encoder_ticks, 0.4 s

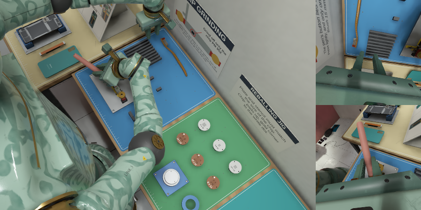R joints 52 -12 -83 54 -102 67 85, 302 235 75, -44 63 -65, 82 57 0, 19. L joints 58 29 -57 68 92 -110 -28, 547 250 102, -1 0 -100, -100 5 1, 27. Torso joints 405. Base. Camera 189 -283 990, 23 29 -93, 84 -55 3
2642,1908,1098,2665,891,2810,3017,19,2708,2378,1402,2821,3091,802,1728,27,405,0,0,2048

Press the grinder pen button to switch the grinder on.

2631,1870,1089,2647,879,2790,3043,0,2708,2379,1403,2822,3091,802,1728,27,405,0,0,2048
